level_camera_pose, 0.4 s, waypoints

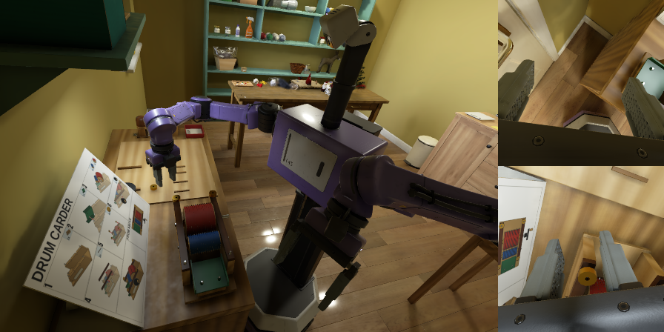R -216 554 646, 1 100 0, 70 -1 72, 39. L 147 403 236, -37 87 -33, -67 0 74, 94. Base. Camera 698, 7 58 81, 99 -13 0
R446639411501600500570499572039 L537601309463587467433500574094 B500500500

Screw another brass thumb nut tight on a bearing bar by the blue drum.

R441640417500600500528500596039
